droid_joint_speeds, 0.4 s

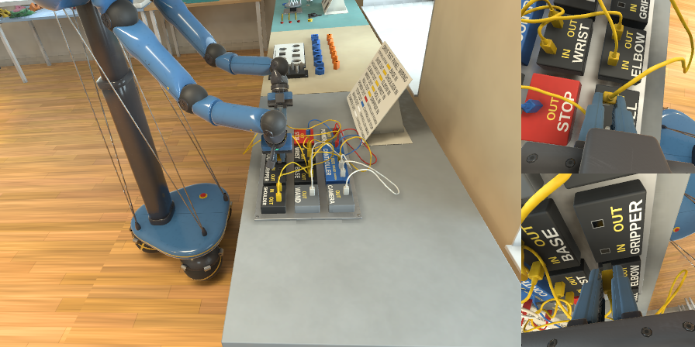R joints 33 43 52 27 -110 -116, 580 -426 100, 0 50 -87, -100 1 0, 15. L joints -30 41 55 31 -77 -62, 583 -210 101, 0 -59 -81, -100 0 0, 15. Torso joints 697. Base. Camera 651 -1453 807, -11 79 -60, 99 7 -9

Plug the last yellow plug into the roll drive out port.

[0.00, 0.02, -0.11, -0.01, 0.09, -0.04, 1.00, 0.00, 0.00, -0.09, 0.01, 0.07, -0.05, 1.00, 0.000, 0.000, 0.000, 0.000]
